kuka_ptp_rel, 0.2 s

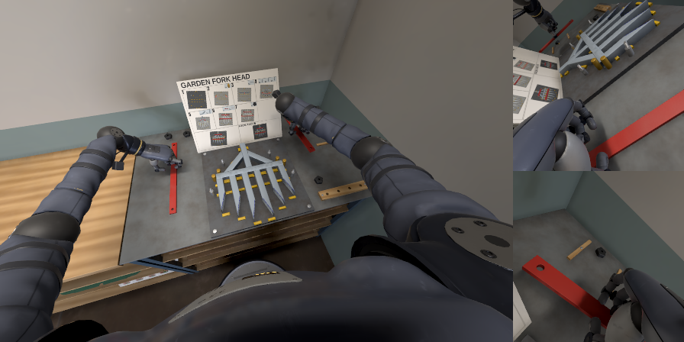R joints 57 31 -60 68 24 -101 106, 635 -348 922, 1 -1 -100, 17 -99 1, 11, tips 19 29 107, 18 64 108, 6 44 63, -10 42 56, -22 42 51. L joints 52 30 -46 53 88 -81 -82, 601 227 887, -1 0 -100, 1 100 0, 21, tips 16 -22 107, 17 -72 107, 6 -44 74, -10 -40 66, -22 -39 60. Torso joints 778. Base. Head -14 56. Camera 120 -18 1477, 54 -14 -83, -25 -97 0

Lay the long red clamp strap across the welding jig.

R: PTP_REL {A1 -1.22, A2 6.51, A3 -1.53, A4 11.00, A5 2.28, A6 2.31, A7 -5.28}
R: GRIP(0.0)
R: SET_middle({middle_x 0.0, middle_y 0.8, middle_z -0.9})
R: SET_ring({ring_x 0.4, ring_y 1.7, ring_z -0.7})
L: PTP_REL {A1 0.14, A2 -0.28, A3 -0.04, A4 -0.72, A5 -0.01, A6 0.00, A7 -0.40}
L: GRIP(21.7)
